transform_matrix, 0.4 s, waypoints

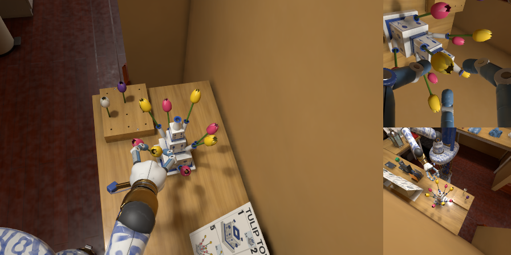R 513 277 1066, 25 78 -57, 30 50 81, 49, tips 0 -33 146, 28 16 147, -28 17 147. Base. Camera 477 -59 1794, 19 48 -86, 97 -22 9
matrix: -0.920 0.299 0.254 0.513 0.377 0.497 0.782 0.277 0.107 0.815 -0.570 1.066; gripper: 0.049; thumb: 0.000 -0.033 0.146; index: 0.028 0.016 0.147; middle: -0.028 0.017 0.147
base: 0.000 0.000 0.000

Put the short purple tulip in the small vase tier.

matrix: -0.822 0.461 0.335 0.505 0.531 0.407 0.744 0.312 0.206 0.789 -0.579 1.126; gripper: 0.059; thumb: 0.000 -0.037 0.146; index: 0.033 0.018 0.147; middle: -0.032 0.019 0.147
